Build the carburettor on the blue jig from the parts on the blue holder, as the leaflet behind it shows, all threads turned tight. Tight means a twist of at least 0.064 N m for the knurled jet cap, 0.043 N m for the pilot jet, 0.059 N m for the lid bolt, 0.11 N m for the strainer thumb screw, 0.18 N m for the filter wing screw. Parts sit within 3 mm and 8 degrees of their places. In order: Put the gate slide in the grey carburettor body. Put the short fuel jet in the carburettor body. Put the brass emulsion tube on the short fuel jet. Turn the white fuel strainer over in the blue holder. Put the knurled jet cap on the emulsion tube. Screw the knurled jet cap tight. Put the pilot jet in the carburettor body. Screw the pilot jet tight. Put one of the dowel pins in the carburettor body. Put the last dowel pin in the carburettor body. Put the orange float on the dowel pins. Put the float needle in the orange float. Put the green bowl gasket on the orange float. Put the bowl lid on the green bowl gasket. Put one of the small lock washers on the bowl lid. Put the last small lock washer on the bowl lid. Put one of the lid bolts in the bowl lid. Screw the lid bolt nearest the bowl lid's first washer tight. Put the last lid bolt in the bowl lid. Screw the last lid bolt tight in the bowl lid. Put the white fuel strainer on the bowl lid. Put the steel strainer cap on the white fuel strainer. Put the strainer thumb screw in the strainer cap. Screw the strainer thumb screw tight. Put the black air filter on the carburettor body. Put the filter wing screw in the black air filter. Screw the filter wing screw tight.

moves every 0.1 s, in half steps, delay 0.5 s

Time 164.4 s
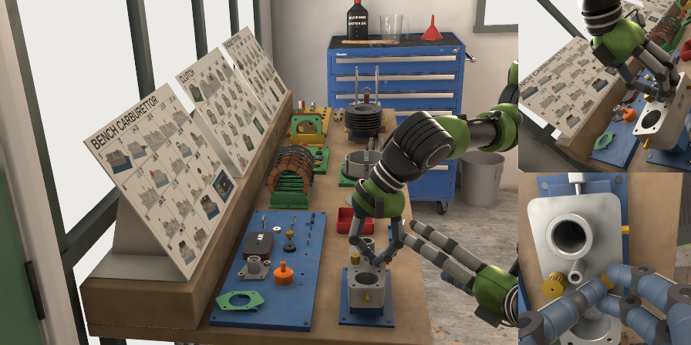C522 R547632474500600500599500484000t500493644i512511646m488499642e633581523 L560610435444494583551576540126t500575645i512426647m488426647e654579426

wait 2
Rt500519490i500481491
Rt500514493i500485494m500495497
Rt500504498i500495498m500499499
Rt500498500i500501500m500502500
Rt500497500i500502500m500503500
Rt500497500i500504500m500504500
Rt500496500i500504500m500505501
Rt500492500i500508500m500512502
Rt500493501i500504500m500512503
Ri500502500m500510503
Rm500506502
hold
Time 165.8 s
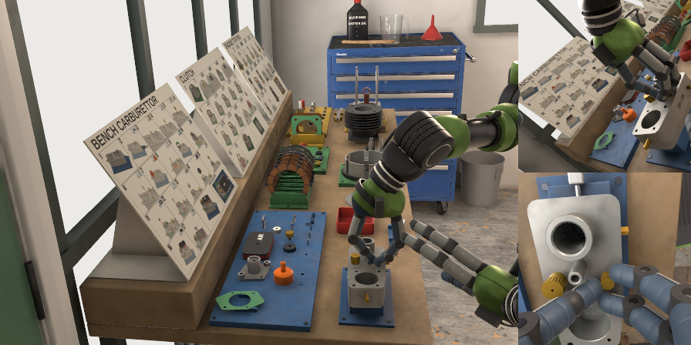C522 R547632474500600500599500484001t500490644i512513646m488502643e633581523 L560610435444494583551576540126t500575645i512426647m488426647e654579425

R502492499
R502482499t500502500i500497500m500499500
R493464498t500504499m500498500
R480450502t500509497i500494498m500494498
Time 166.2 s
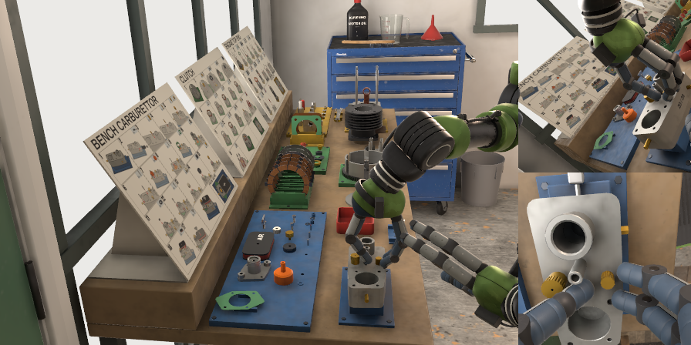C522 R547632474500600500599500484016t500482645i512518646m488514645e633581523 L560610435444494583551576540126t500575645i512426647m488426647e654579425

R457442525500508500500t500502500i500498500m500499500
R436446554500514500500t500498501i500500501m500501501
R426468584500524500500
R426492603500530500500
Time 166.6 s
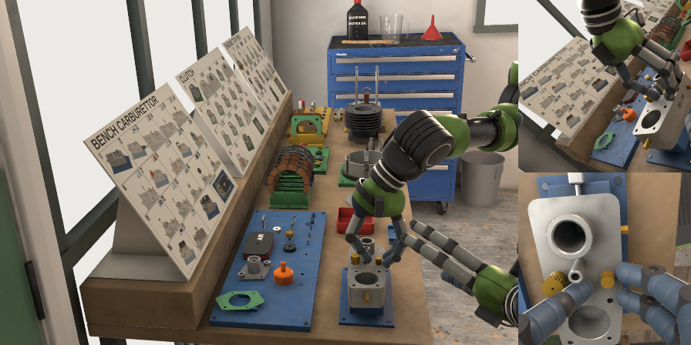C522 R547632474500600500599500484018t500482645i512518646m488516646e633581523 L560610435444494583551576540126t500575645i512426647m488426647e654579425

R433518615502534499500
R439534620502534499500
R445546620502534501500i500500499
R449554619501532502500
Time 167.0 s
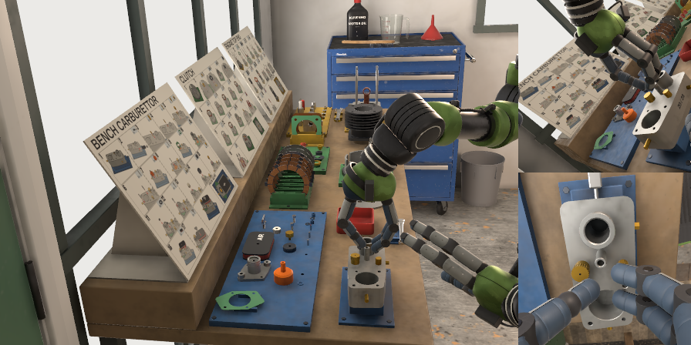C522 R542624476500600500598500481010t500487645i512514646m488514646e630581521 L560610435444494583551576540126t500575645i512426647m488426647e654579425

R453560618501530502500
R456564613501524502500
R465560595501518502500
R475550572
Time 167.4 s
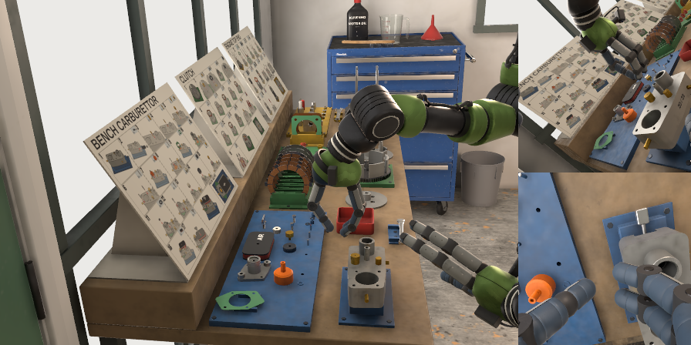C522 R530625493501600500594499465014t500484645i512515647m488515647e625581520 L560610435444494583551576540126t500575645i512426647m488426647e654579425

R487532543
hold
hold
hold
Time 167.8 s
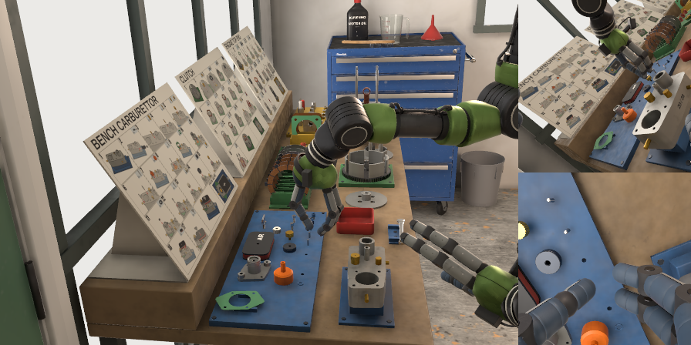C522 R522634511500600500587499451014t500484645i512515646m488515647e621580521 L560610435444494583551576540126t500575645i512426647m488426647e654579426

hold
R500510500502500499500
R500522500
R500530500
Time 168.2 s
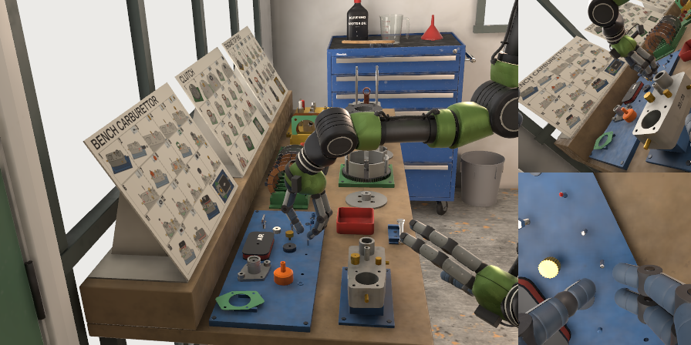C522 R519640520500600499585500447014t500484645i512515646m488515647e619580522 L560610435444494583551576540126t500575645i512426647m488426647e654579426

R502532501
R502526501
R502518501
R502510499
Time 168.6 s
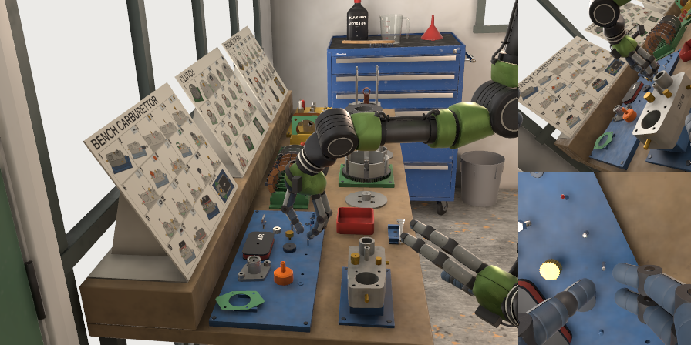C522 R519640520500600500585500447014t500484645i512515646m488515647e619580522 L560610435444494583551576540126t500575645i512426647m488426647e654579426

hold
hold
Rt500504500i500497500m500495500
Rt500505500i500496500
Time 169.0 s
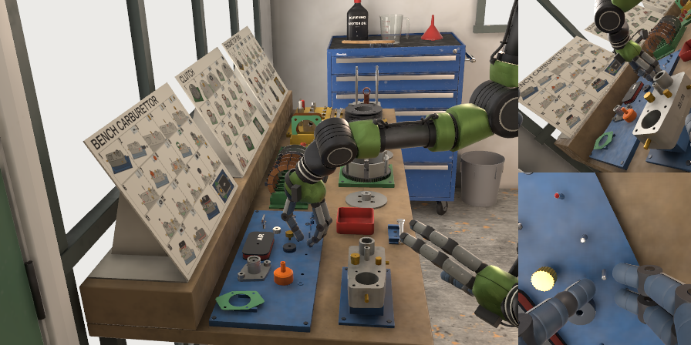C522 R519645520500600501585500447014t500484645i512515646m488515647e619580522 L560610435444494583551576540126t500575645i512426647m488426647e654579426

Rt500505500m500494500
Rt500505500i500496500m500494499
Rt500505500i500496500m500494499
Rt500505500i500496500m500495500
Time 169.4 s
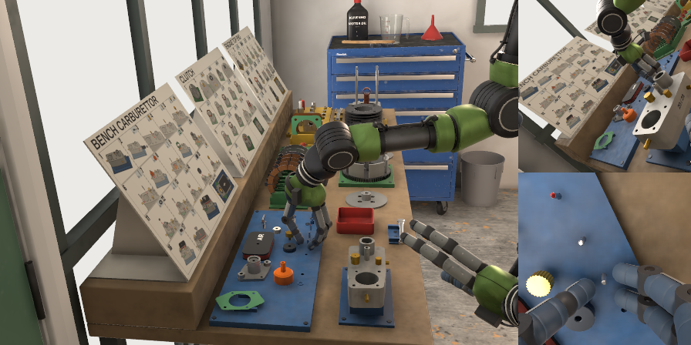C522 R519647520500600501585500447014t500484645i512515646m488515647e618580522 L560610435444494583551576540126t500575645i512426647m488426647e654579426

Rt500504500i500496500
R502494501i500496500
R502486501t500502499i500499499m500499499
R502476501t500503498i500498499m500498499
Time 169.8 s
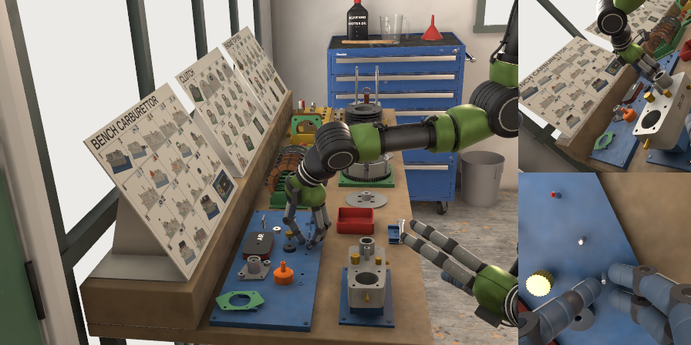C522 R519647520500600501585500447004t500489645i512511646m488509647e618580522 L560610435444494583551576540126t500575645i512426647m488426647e654579426

R502470499t500505498i500497499m500497499
R502476499t500504499
Ri500496499
hold
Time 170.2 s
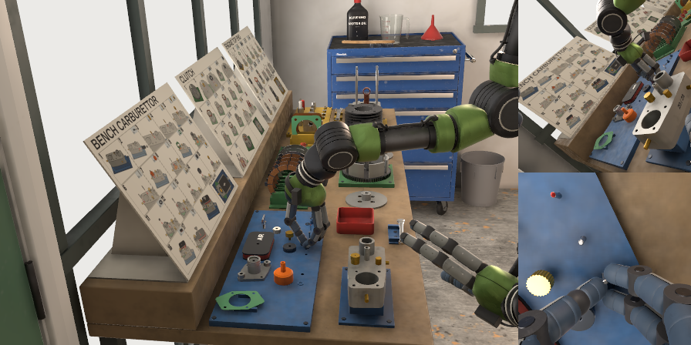C522 R519647520500600501585500447000t500493646i512508647m488505647e618580522 L560610435444494583551576540126t500575645i512426647m488426647e654579426

hold
hold
R503488482
R507476460499498498500
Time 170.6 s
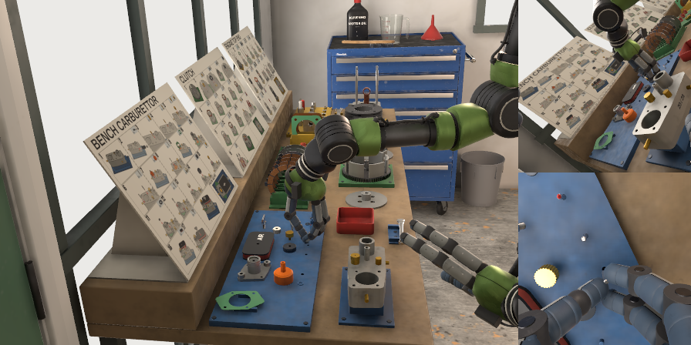C522 R519643520500600500585500447000t500494645i512508647m488504647e619580522 L560610435444494583551576540126t500575645i512426647m488426647e654579426

R511462430499496496500
R515454406501494496500
R518452391500492494500
R522452381500490494500
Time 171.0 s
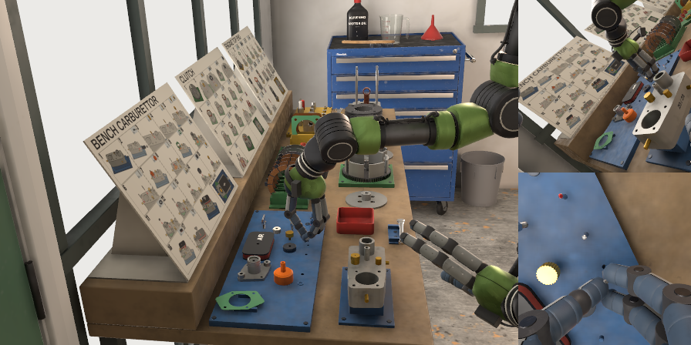C522 R519642520500600500585500447000t500494646i512508647m488504647e619580522 L560610435444494583551576540126t500575645i512426647m488426647e654579426

R526456380500490492500
R528458380500490492500
R532460380499490490500
R536462379500490492500
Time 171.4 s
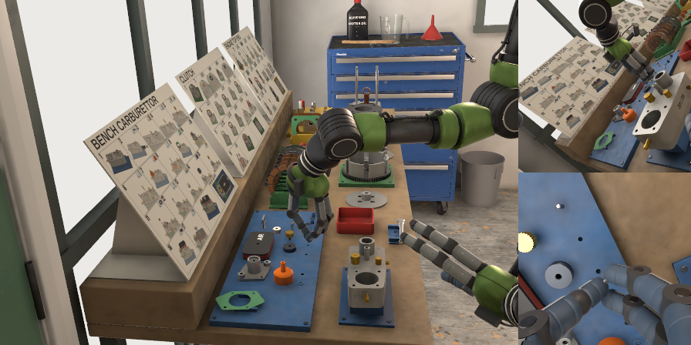C522 R520637510502600501586499448000t500494646i512508647m488504647e619580521 L560610435444494583551576540126t500575645i512426647m488426647e654579426

R545470381500492492500
R551478389498494494500
R555492417498496494500
R551504448
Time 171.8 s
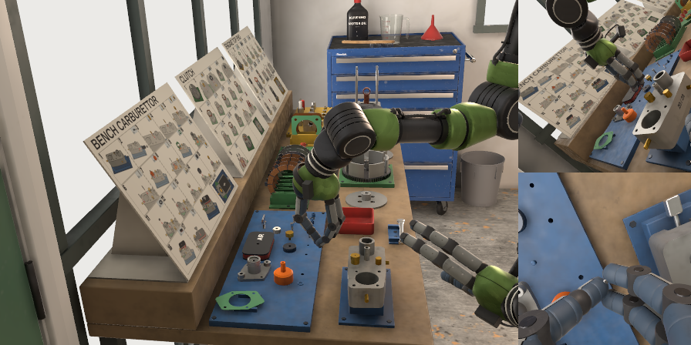C522 R524630491505600501588496453000t500494646i512508647m488504647e616579517 L560610435444494583551576540126t500575645i512426647m488426647e654579426

R536514475
R523518491
R510518499
R504514501
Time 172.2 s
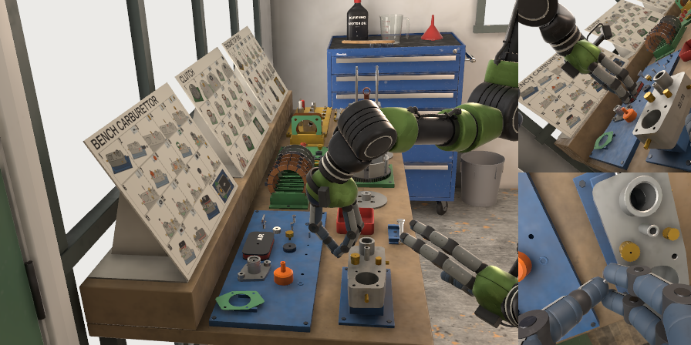C522 R531626473509600502590493457000t500494646i512508647m488504647e614578511 L560610435444494583551576540126t500575645i512426647m488426647e654579426

hold
hold
hold
hold
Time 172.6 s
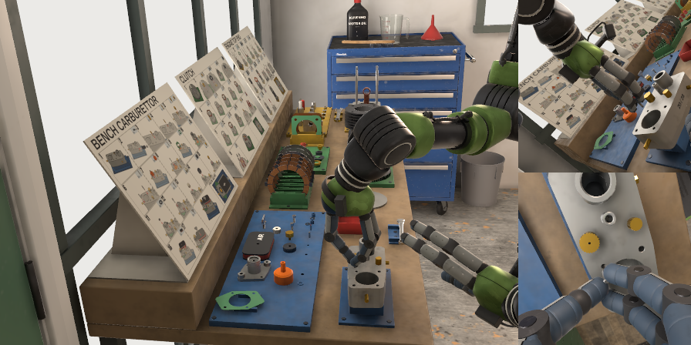C522 R536628468510599502590491457000t500494646i512508647m488504647e616578510 L560610435444494583551576540126t500575645i512426647m488426647e654579426

R502500501501500502500
R502500501499500502500
R502502501
R502504501
R502508501
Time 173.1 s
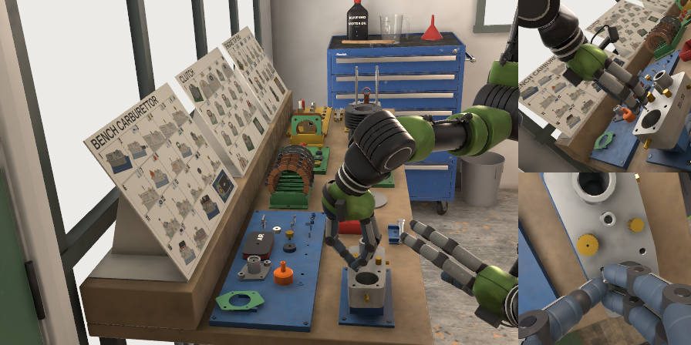C522 R536629468510599501590491458000t500494646i512508647m488504647e616578511 L560610435444494583551576540126t500575645i512426647m488426647e654579426

R502510501
hold
hold
hold
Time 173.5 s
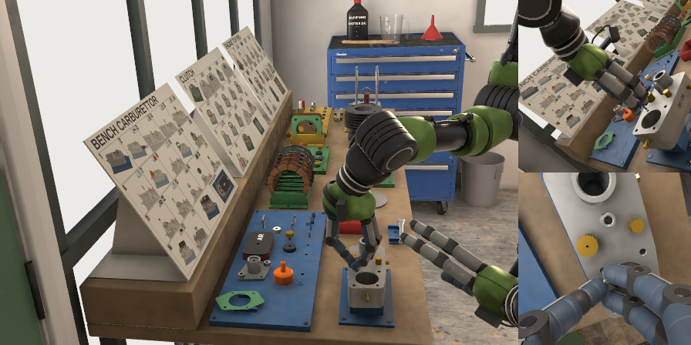C522 R536630468510600501590492458000t500494646i512508647m488504647e616578511 L560610435444494583551576540126t500575645i512426647m488426647e654579426

R502500501
hold
hold
R502500501
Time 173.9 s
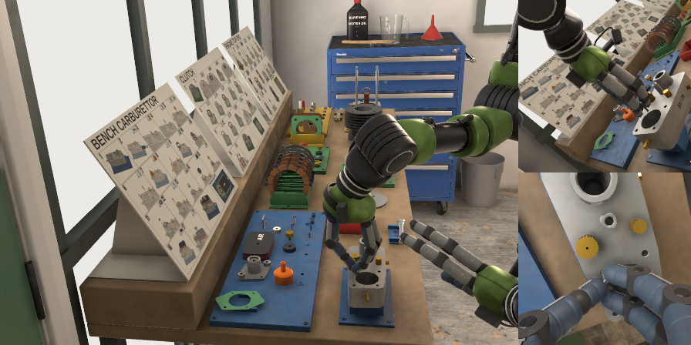C522 R536631468509600501590492458000t500494646i512508647m488504647e617578511 L560610435444494583551576540126t500575645i512426647m488426647e654579426

R502502501
hold
R502502499t500502499
Rt500501500i500499500m500499500
Rt500499500i500501500m500501500
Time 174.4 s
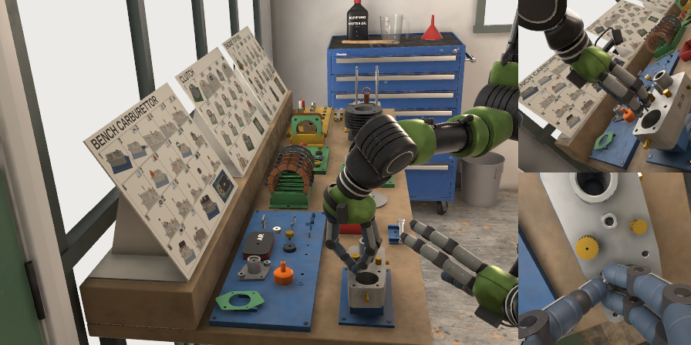C522 R536631468509600501590492458000t500494646i512508647m488504647e617578511 L560610435444494583551576540126t500575645i512426647m488426647e654579426

R501500502t500498500i500502500m500502500
Rt500497500i500504500m500504500
Rt500495500i500505500m500505500
Rt500492500i500507500m500509500
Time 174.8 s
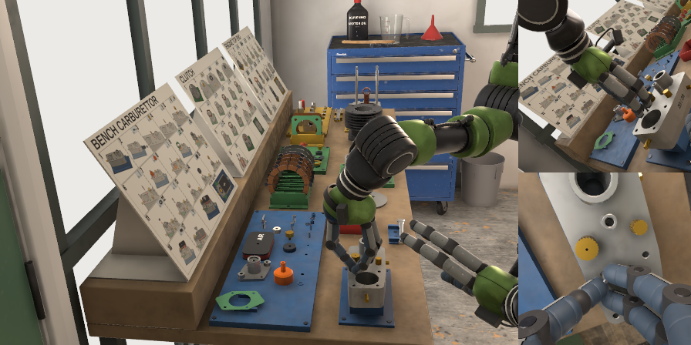C522 R536632468510600501590492458000t500494646i512508647m488504647e617578511 L560610435444494583551576540126t500575645i512426647m488426647e654579426

Ri500503500
hold
hold
R502498499
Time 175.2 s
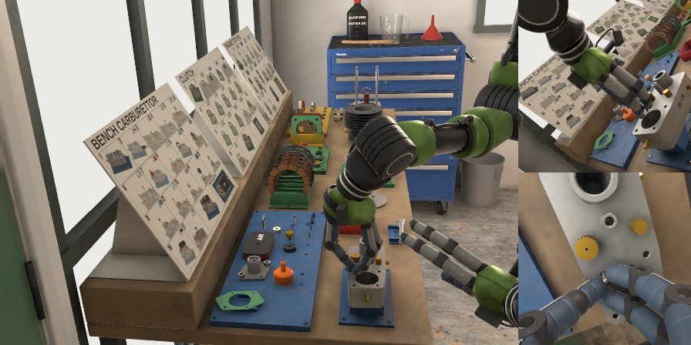C522 R536632468510600501590492458000t500492646i512510647m488506647e617578511 L560610435444494583551576540126t500575645i512426647m488426647e654579426

R502492499
R501484504
R499470517501500502500
R494462537501502502500
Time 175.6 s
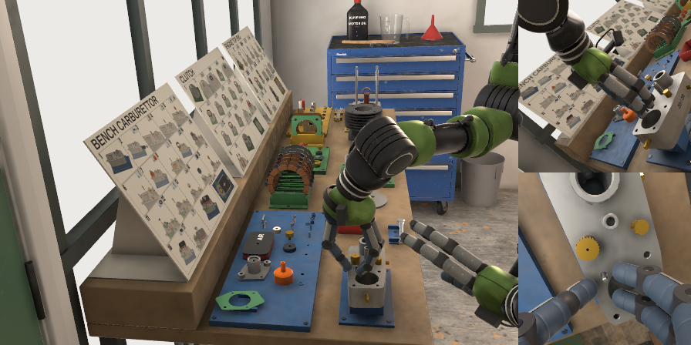C522 R536632468510600501590492458012t500485646i512515647m488514647e617578511 L560610435444494583551576540126t500575645i512426647m488426647e654579426

R483466571501508504500
R476476605501512504500
R471492629502518506500
R467504639500520506500
R466514641500522508500
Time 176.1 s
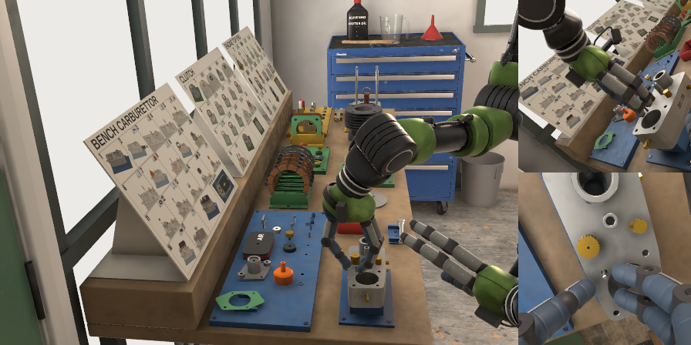C522 R536630468509600501590492458013t500484646i512515647m488514647e617578511 L560610435444494583551576540126t500575645i512426647m488426647e654579426

R468522640500520508500
R467528639502520508500
R469536638502520508500
R469544636502518508500
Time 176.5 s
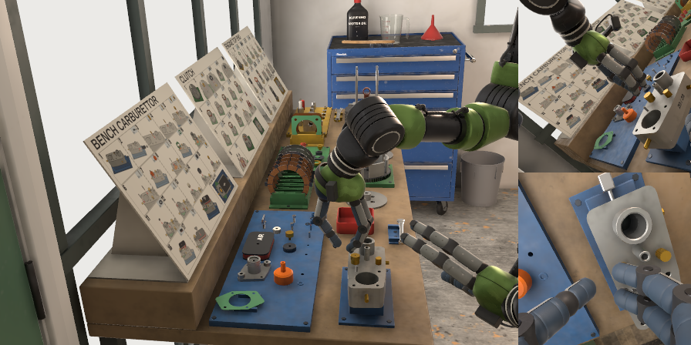C522 R533626482508600501588494453013t500484646i512515647m488514647e619579515 L560610435444494583551576540126t500575645i512426647m488426647e654579426

R471548629502516506500
R476550605
R482546576501506504500
R489534543
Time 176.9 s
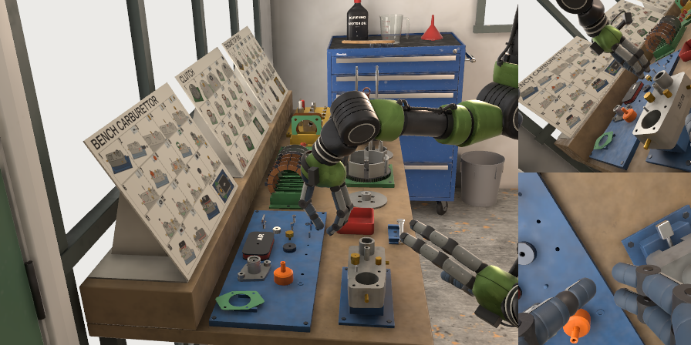C522 R527629503504600500582497443013t500484646i512515647m488514647e621580520 L560610435444494583551576540126t500575645i512426647m488426647e654579426

hold
hold
hold
R502498501
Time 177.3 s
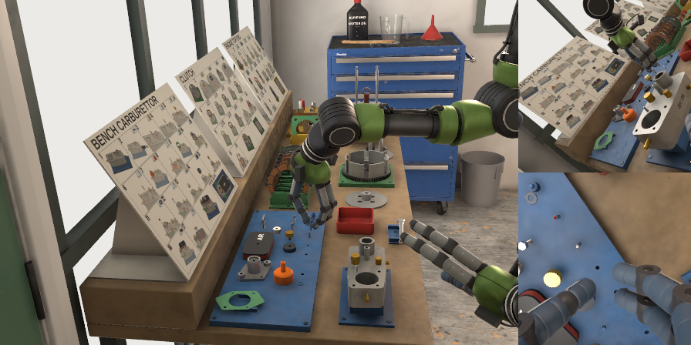C522 R522636523501600500577499436013t500484646i512515647m488514647e620580523 L560610435444494583551576540126t500575645i512426647m488426647e654579426

hold
R502500501
R502510501
R502522499
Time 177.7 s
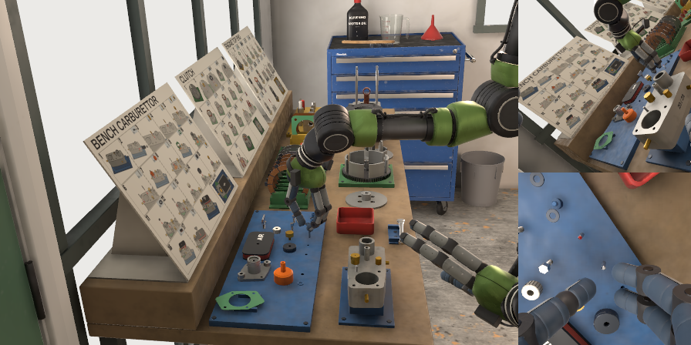C522 R520640529500600500576500435013t500484646i512515647m488514647e620580523 L560610435444494583551576540126t500575645i512426647m488426647e654579426

R502530499
R502530499
R502526499
R502518499
R502510499
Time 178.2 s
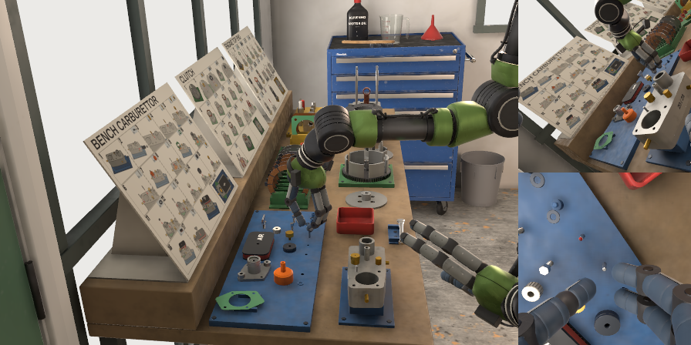C522 R520641529500600500576500435013t500484646i512515647m488514647e620580523 L560610435444494583551576540126t500575645i512426647m488426647e654579426

hold
hold
R502500501t500505500i500495500m500495500
Rt500506500i500494500
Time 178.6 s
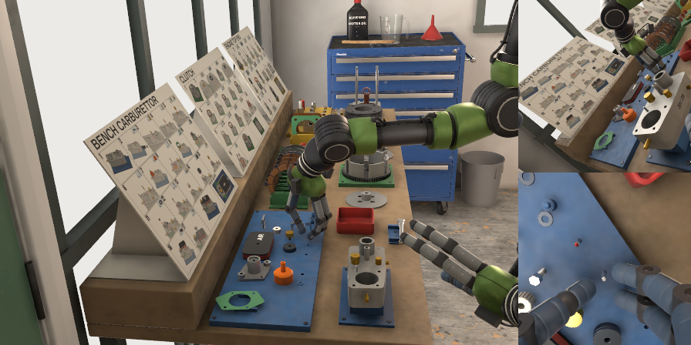C522 R520646529500600500576500435013t500484646i512515647m488514647e619580523 L560610435444494583551576540126t500575645i512426647m488426647e654579426

Rt500506500i500494500m500495500
Rt500506500i500493500m500494500
R502498499t500505500m500494500
R502492499t500502499i500498499m500499499
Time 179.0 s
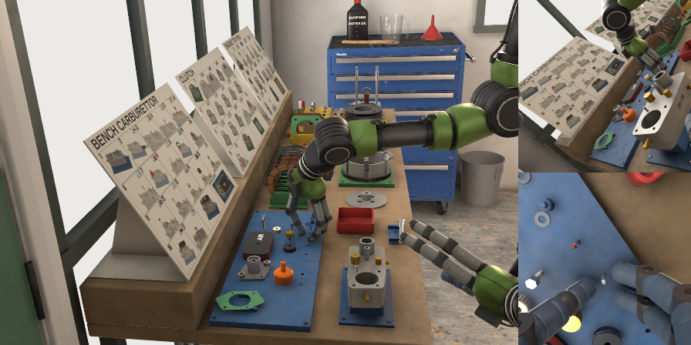C522 R520647529500600500576500435013t500484646i512515647m488514647e619580523 L560610435444494583551576540126t500575645i512426647m488426647e654579426

R502486499t500504498i500496498m500498499
R502476499
R502472499t500504498i500495498m500498499
R502476499
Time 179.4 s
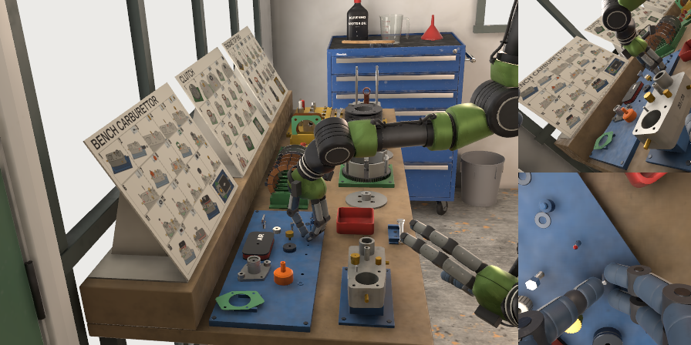C522 R520647529500600500576500435000t500492646i512508647m488508647e619580523 L560610435444494583551576540126t500575645i512426647m488426647e654579426

R502484499t500503499
hold
hold
hold
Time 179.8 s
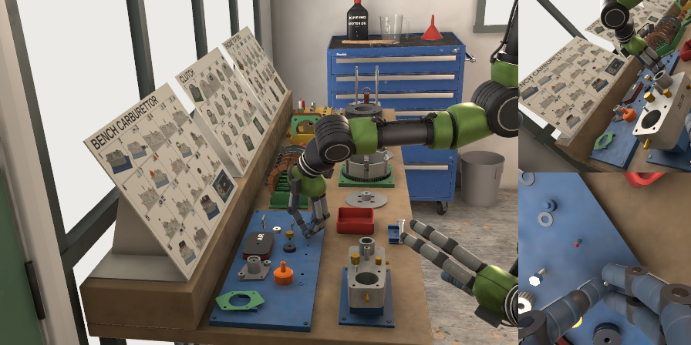C522 R520645529500600500576500435000t500494645i512507647m488506646e619580523 L560610435444494583551576540126t500575645i512426647m488426647e654579426

hold
R506482484500498500500
R512466463
R523452429499492498500
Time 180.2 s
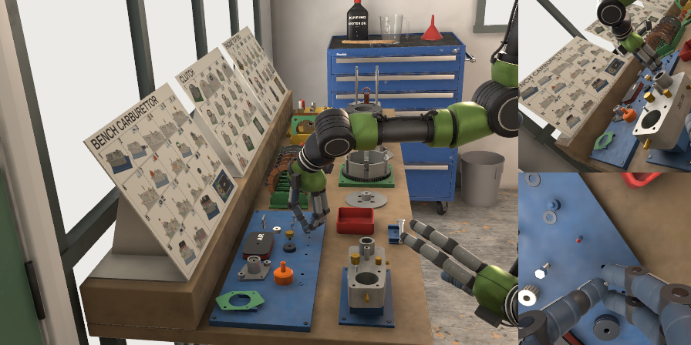C522 R520642529500600500576500435000t500494645i512507647m488505646e620580523 L560610435444494583551576540126t500575645i512426647m488426647e654579426

R533446399501488496500
R540446378500484494500
R543448367500482494500
R544454364500480492500
R545458362498480492500
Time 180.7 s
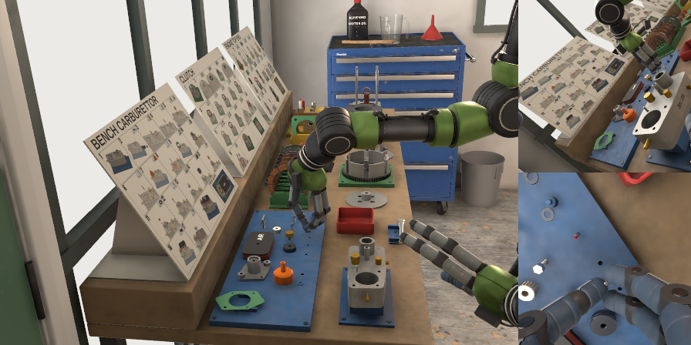C522 R521640527500600500577500436000t500494645i512507647m488505646e620580523 L560610435444494583551576540126t500575645i512426647m488426647e654579426

R545462362498478492500
R547464359498478492500
R546470358500478492500
R546476358500480492500
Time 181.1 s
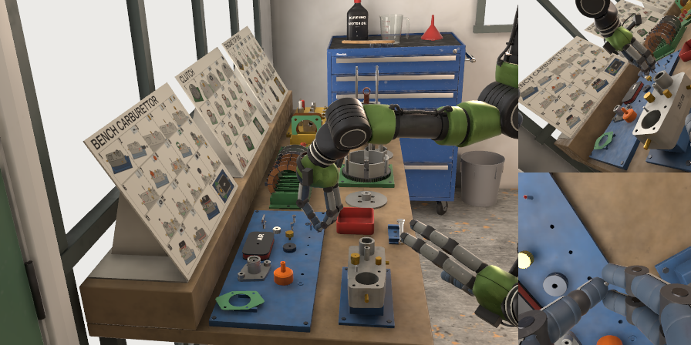C522 R526632510502600501581499442000t500494645i512507647m488505646e623580521 L560610435444494583551576540126t500575645i512426647m488426647e654579426

R546486358500482492500
R545496362498486494500
R538512387
R529524419497494497500
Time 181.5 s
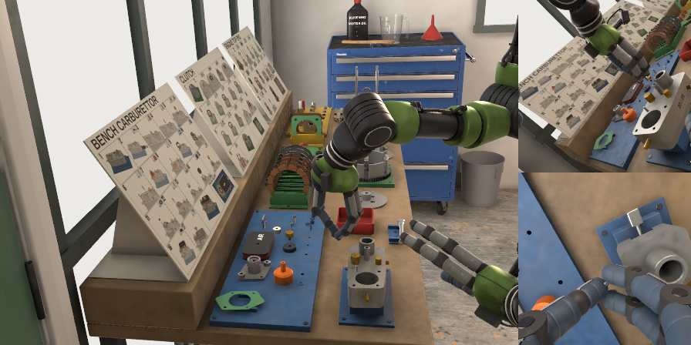C522 R533626489505600501587496451000t500494645i512507647m488505646e622580518 L560610435444494583551576540126t500575645i512426647m488426647e654579426

R516528456
R509528481
R505520494
R502514499
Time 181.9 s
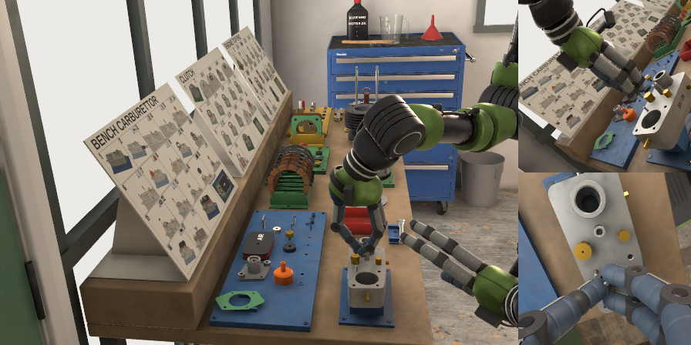C522 R540623467509600503591493460000t500494645i512507647m488505646e618579511 L560610435444494582551576540126t500575645i512426647m488426647e654579426

hold
R502504501
hold
hold
